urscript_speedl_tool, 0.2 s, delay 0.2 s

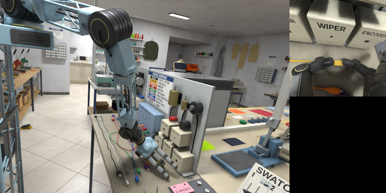R 148 548 797, 67 71 19, 40 -14 -91, 23, tips 0 -23 158, 30 125 157, 0 23 160, -30 125 157. Base. Camera 565, 3 24 97, 99 -11 0

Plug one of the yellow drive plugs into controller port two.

speedl(in_tool([0.035, 0.006, -0.030, -0.07, -0.02, -0.07]), a=5)
rq_move(227)
set_thumb([0.000, 0.014, 0.001])
set_index([0.000, 0.000, 0.000])
set_middle([0.000, 0.000, 0.000])
set_ring([0.000, 0.000, 0.000])
set_base([0.000, 0.000, 0.00])
